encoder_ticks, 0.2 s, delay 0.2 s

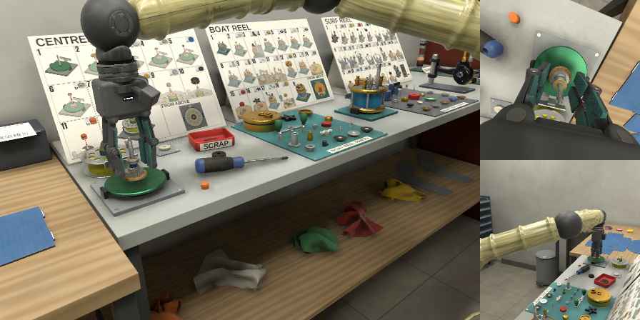R joints 109 21 68 73 112 82 -86, 897 -59 63, 0 0 -100, 74 67 0, 46. Torso joints 414. Base. Camera 641 521 313, 10 -91 -39, -100 -9 -3
3290,2293,2821,2878,3317,2978,1074,46,414,0,0,2048

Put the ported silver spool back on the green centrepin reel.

3324,2287,2839,2832,3341,3033,1041,43,414,0,0,2048
